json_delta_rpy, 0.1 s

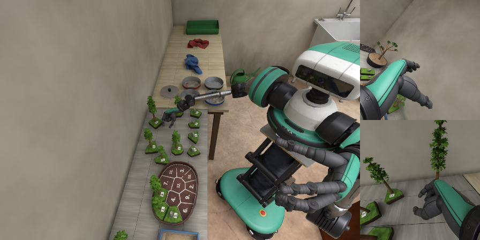R 436 -552 83, 59 37 -71, 53 -85 0, 17, tips 15 24 124, 16 69 126, 7 44 74, -10 40 66, -22 39 59. L 524 130 681, 61 -79 -2, -79 -60 -13, 96, tips 15 12 123, 21 -106 124, 4 -106 125, -13 -107 122, -28 -104 102. Base. Camera 763 171 1001, -34 -58 -74, -83 56 -5

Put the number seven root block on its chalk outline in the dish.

{"right": {"position": {"x": -0.9, "y": -9.6, "z": -0.2}, "rotation": {"roll": -0.1, "pitch": 0.2, "yaw": -3.9}}}
